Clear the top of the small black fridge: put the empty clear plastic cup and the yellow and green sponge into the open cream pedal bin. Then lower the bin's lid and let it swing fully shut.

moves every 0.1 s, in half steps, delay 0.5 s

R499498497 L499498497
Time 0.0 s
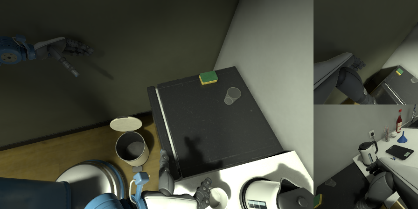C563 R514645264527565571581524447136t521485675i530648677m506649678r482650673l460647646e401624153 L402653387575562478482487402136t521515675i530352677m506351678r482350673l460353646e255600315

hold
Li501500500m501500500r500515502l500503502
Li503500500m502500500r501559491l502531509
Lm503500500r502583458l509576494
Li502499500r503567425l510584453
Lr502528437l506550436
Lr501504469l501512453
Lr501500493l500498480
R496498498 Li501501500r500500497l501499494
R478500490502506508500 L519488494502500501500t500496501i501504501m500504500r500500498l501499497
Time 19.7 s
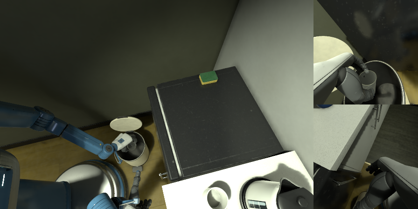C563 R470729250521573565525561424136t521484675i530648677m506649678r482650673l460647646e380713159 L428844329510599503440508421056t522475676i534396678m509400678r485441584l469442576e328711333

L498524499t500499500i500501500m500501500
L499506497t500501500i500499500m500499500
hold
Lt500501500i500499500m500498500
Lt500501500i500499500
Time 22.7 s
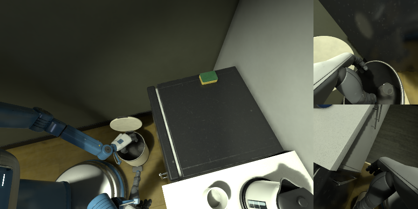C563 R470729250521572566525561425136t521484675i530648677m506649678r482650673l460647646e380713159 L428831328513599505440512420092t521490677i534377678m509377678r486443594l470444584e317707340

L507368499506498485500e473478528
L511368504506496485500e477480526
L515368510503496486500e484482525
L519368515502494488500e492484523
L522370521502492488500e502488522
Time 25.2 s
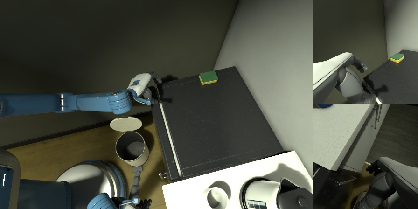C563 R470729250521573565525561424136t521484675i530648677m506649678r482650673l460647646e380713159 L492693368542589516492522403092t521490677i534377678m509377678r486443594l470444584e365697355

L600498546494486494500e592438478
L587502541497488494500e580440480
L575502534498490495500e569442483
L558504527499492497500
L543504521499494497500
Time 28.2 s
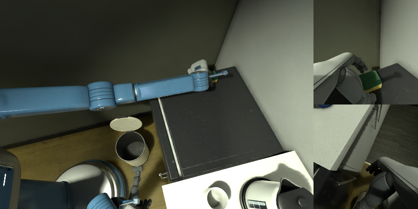C563 R470729250521573565525561425136t521484675i530648677m506649678r482650673l460647646e379713159 L565710399544588515520507402087t521487677i534380678m509379678r486443594l470444584e432652337

Lt500496500i500505500m500506500
Lt500499499i500501500m500502499
Lt500495499i499504500m500505499r500500498l500500499
Lt500491498i499505499m500506498r500500496l501500496
L496492498r500500496
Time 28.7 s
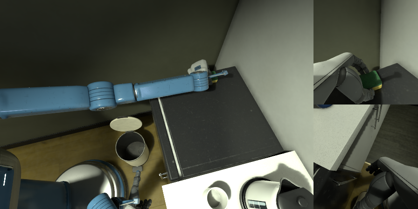C563 R470729250521573565525561425136t521484675i530648677m506649678r482650673l460647646e379713159 L565710399544588515520507402057t521474677i534396678m509395678r486443594l470444584e432652337

L493472496t500492499i500504499r500500496l501499496
L489448496r500500496l501499496
L478434495r500500496
L470430493i500503500m499504499r500499496l500499497
L464436491t500494499r500499496l500499497
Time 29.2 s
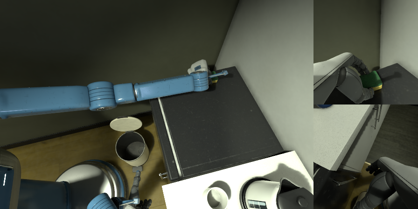C563 R470729250521573565525561425136t521484675i530648677m506649678r482650673l460647646e379713159 L565710399544588515520507402049t521470676i533400678m509400678r486443591l470444582e432652337

L465446490t500493499m500504499r500499496l500499497e479518518
L474470493i500503499m500504499r500499496l500499497
hold
L498498499m500504499r499498498l500499499
Ll500499499
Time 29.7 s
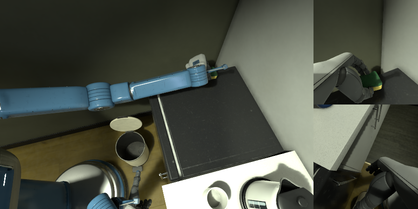C563 R470729250521573565525561425136t521484675i530648677m506649678r482650673l460647646e379713159 L560697398545588516520507402046t521469676i534402678m509401678r486443585l470443576e427658340

Lr499498499
Lr500498499
L495494497
hold
Lm500504499
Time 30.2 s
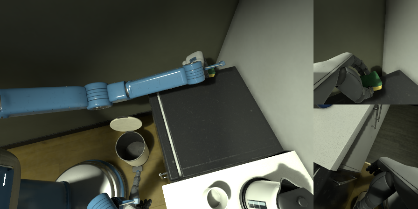C563 R470729250521573565525561425136t521484675i530648677m506649678r482650673l460647646e379713159 L556692397544588515520507402045t521468676i534403677m509402677r486440580l469440572e423661343

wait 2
L464486482503504499500
L429476468504508500500
L404474459506510501500
L398472453508512502500i499503500
L389480448509514505500e412564527
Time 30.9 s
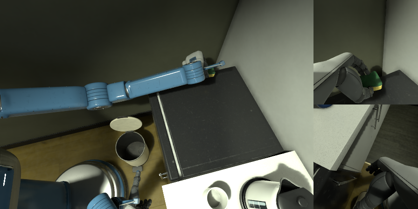C563 R470729250521573565525561425136t521484675i530648677m506649678r482650673l460647646e379713159 L556691397544588515520507402044t521468676i534403677m509402677r486439579l469440572e423662343

L386486446509516505500e406558530
L381492446509518505500e402554528
L380498443508520507500i500502500l501500501e400548525
L379506442510520508500t500495500m500503500r500500501l501501501e397542526
L381514442510520508500r500501502l501501502e395536525
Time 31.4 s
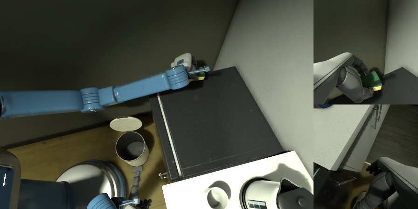C563 R470729250521573565525561425136t521484675i530648677m506649678r482650673l460647646e379713159 L538686389545588517513512402044t521468676i534403677m509402677r486439579l469440572e407678346

L384524441509522509500t500496500r500501503l501501502e391530524
L386530442509522509500r500501503l501501503e388522525
L388540443510522510500r500501504l501501504e382516524
L390548442511524508500t500496499r500501504l500501504e379508525
L395556442509524509500i500501500r500501504l500501503e377500524
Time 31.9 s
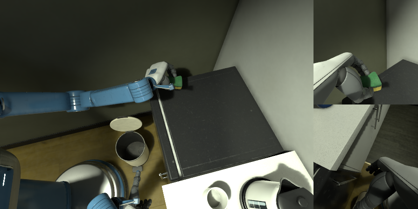C563 R470729250521572566525561425136t521484675i530648677m506649678r482650673l460647646e379713159 L507685375546587518497522402044t521468676i533403678m509402678r486439580l469441572e379692354

L399566442509524509500r500501503l500501503e380494523
L406574444509524509500t501496500r500501503e384486521
L411582442507524508500l501501502e390482517
L419588444508522507500m500502500r499500502e401476514
L426596448505520507500t500495499l501500502e413476509
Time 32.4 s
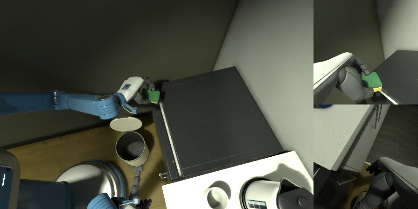C563 R470729250521572566525561425136t521484675i530648677m506649678r482650673l460647646e379713159 L477694360544588518476531408046t521470677i533404678m509402678r486441586l470443578e347698361

L434602450505520507500r500500501e426478505
L442606452505518507500e440484501
L449612456502516508500e455488496
L458616461501516507500r500500501e465494492
L464618466500514509500e476500489
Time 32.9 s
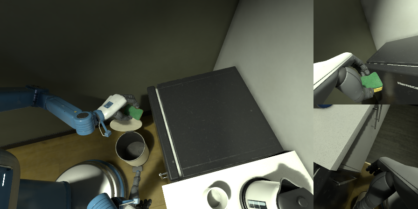C563 R470729250521573565525561425136t521484675i530648677m506649678r482650673l460647646e380713159 L452714345542589517455536418047t521471677i534403678m509402678r486442590l470444581e317694366

L468620471501512510500e487506486
L474620477499512511500e497508485
L477624480498510512500e504512484
L482624488498508512500e512518482
L487626491498508512500e520522479
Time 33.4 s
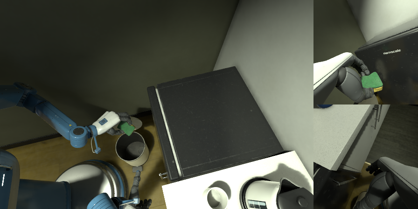C563 R470729250521573565525561425136t521484675i530648677m506649678r482650673l460647646e380713159 L438744333538591514441536428048t521471677i534403678m509401679r486442591l470444583e301690365

L491626495495506513500e526522478
L493624501495504513500e532524474
L494624503495504513500e537526470
L496624503495502513500e542530466
L498624504496502511500e549532461
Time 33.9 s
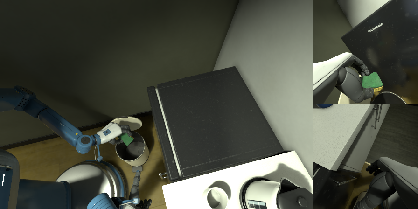C563 R470729250521573565525561424136t521484675i530648677m506649678r482650673l460647646e380713159 L430778328530595511431530434048t521471677i534403678m509401679r486442592l470444583e301693360

L500624504497502510500e555534455
L499624506498500508500e558534448
L500624504499500506500e568534439
L501616503499500506500e571532437
L501606503e578528433
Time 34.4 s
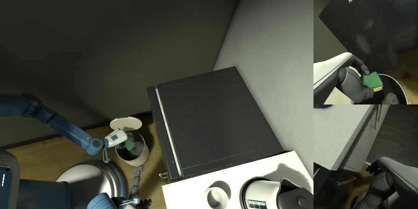C563 R470729250521573565525561424136t521484675i530648677m506649678r482650673l460647646e380713159 L428816327518598505424517437048t521471677i534403678m509401679r486442592l470444583e312702350

L501594503501498503500e582524433
L502582501
L502566501
L498552499
L500530500502500501500t500498500i500499500m500501499
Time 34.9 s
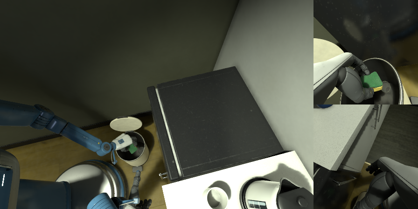C563 R470729250521573565525561424136t521484675i530648677m506649678r482650673l460647646e380713159 L427847328512599503423511438048t521471677i534403678m509401679r486442592l470444583e325709338

Lt500503500i500492500m500493499r500501501l500500501
Lt500508500i500486500m499487499r500501502l500501502
Lt500507499i500487499m499488499
Lt500506499m500492499
Lt500503500i500497500m500497500
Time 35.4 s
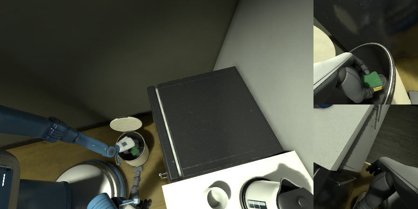C563 R470729250521573565525561424136t521484675i530648677m506649678r482650673l460647646e380713159 L427869328511599503423510437048t521471677i534403678m509401679r486442592l470444583e350713319

L500498500t500501500
hold
Li500501500m500501500
hold
hold
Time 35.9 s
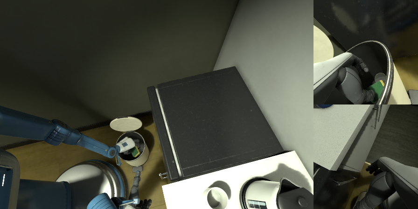C563 R470729250521573565525561425136t521484675i530648677m506649678r482650673l460647646e380713159 L427870328510599503423510437073t521480676i534387678m509386677r486443594l470445585e350713318

hold
hold
L500500500
hold
hold
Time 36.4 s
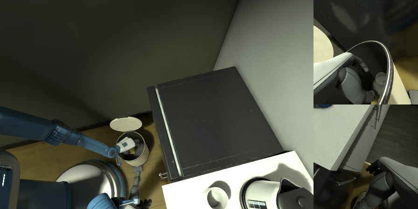C563 R470729250521573565525561425136t521484675i530648677m506649678r482650673l460647646e380713159 L428870328510599503423510437073t521481676i534387678m509387678r486443594l470445585e351713318

L500498500
hold
hold
L499482497
L500462500
L498448504
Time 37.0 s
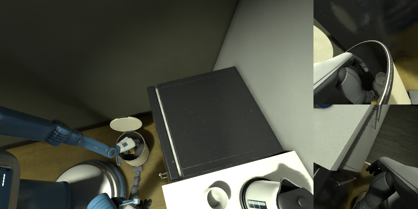C563 R470729250521573565525561425136t521484675i530648677m506649678r482650673l460647646e380713159 L428870328510599503423510437072t521480676i534387678m509387678r486443594l470445585e352713318

L500434500
L500420500499498497500
L500408500t500502500i500497500m500497500e424482559
L498394499500496496500t500506500i500494500m500494500e428476561
L496384498499494493500t500509500i500491500m500491500e429474559
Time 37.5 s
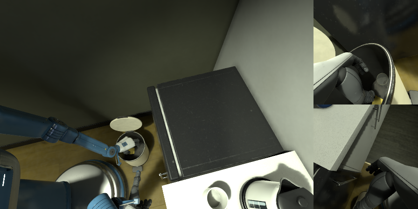C563 R470729250521572566525561425136t521484675i530648677m506649678r482650673l460647646e380713159 L428864328510599504423510437072t521480676i534387678m509387678r486443594l470445585e341713325

L496380498500494491500t500510500i500491500m500491500e433472552
L496378498500492491500e438472541
L495376497500490491500e443474533
L492378498501488489500e446476527
L490380501501484487500e448478519
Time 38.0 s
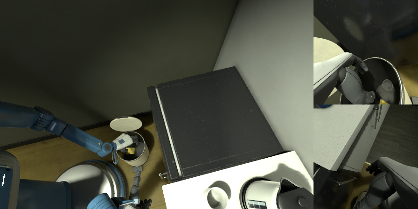C563 R470729250521572566525561425136t521484675i530648677m506649678r482650673l460647646e380713159 L427842328512599504425512435081t521484676i534382678m509382678r486443594l470445585e323709337

L489380503500482484500e449478513
L489378508501482482500e452478512
L489380512501482482500e453478511
L487382523501482482500e457476513
L483386534498480483500e457474515
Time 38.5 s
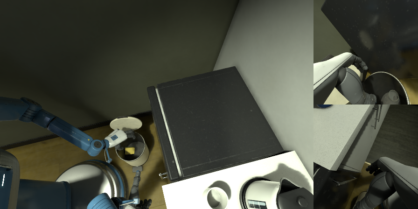C563 R470729250521572566525561425136t521484675i530648677m506649678r482650673l460647646e380713159 L426806328521598506434519427096t521492676i534375678m509375678r486443594l470445585e303701349

L484394550498480483500e460468523
L482410570500482484500e464462533
L484438592499484486500e470456543
L483476605500486488500e477458547
L486518600499492493500e489468537
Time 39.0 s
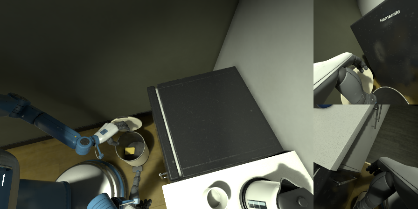C563 R470729250521572566525561425136t521484675i530648677m506649678r482650673l460647646e380713159 L423778332533594510449527418096t521492676i534375678m509375678r486443594l470445585e293695352

L489550578500496496500e497486519
L493564551e505504498
L494564528e511516488
L498554512503498499500e511520483
L497542505e511518483
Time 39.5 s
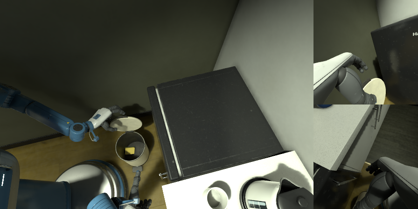C563 R470729250521573565525561425136t521484675i530648677m506649678r482650673l460647646e380713159 L419764357543590513465529411096t521492676i534375678m509375678r486443594l470445585e283683363

L497520501
hold
hold
hold
hold
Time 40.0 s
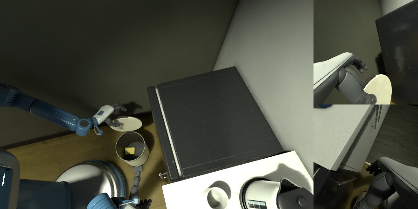C563 R470729250521573565525561424136t521484675i530648677m506649678r482650673l460647646e380713159 L418778365544589514466530411096t521492676i534375678m509375678r486443594l470445585e285684362

L501498498
hold
L499498497
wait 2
L500498475
L502498451501500498500
L504502431e503528461
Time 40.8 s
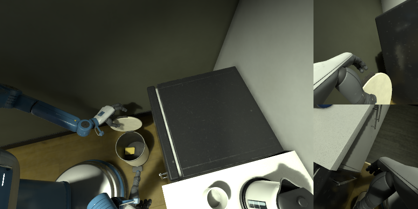C563 R470729250521573565525561424136t521484675i530648677m506649678r482650673l460647646e380713159 L418780365544589514466531411096t521492676i534375678m509375678r486443594l470445585e285686361

L506506423500500496500e506530455
L508512420500500496500e508534448
L507518421502500496500e508534443
L506522423503500495500e510532444
L506526423501500494500e512530445
L505534425500500496500e515530447
